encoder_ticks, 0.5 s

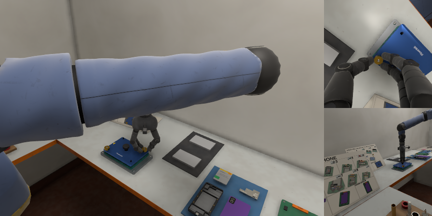R joints 92 45 -109 116 -74 -6 46, 649 -236 61, 0 0 -100, -41 91 0, 18, tips 0 -23 177, 15 19 178, -15 17 178. Torso joints 734. Base. Camera -61 -608 695, 82 34 -47, 40 -92 4
3098,2564,809,3371,1207,1977,2566,18,0,-23,177,15,19,178,-15,17,178,734,0,0,2048

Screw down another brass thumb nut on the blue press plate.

3061,2571,857,3367,1173,1962,3112,0,0,4,165,15,0,170,-15,1,171,733,0,0,2048
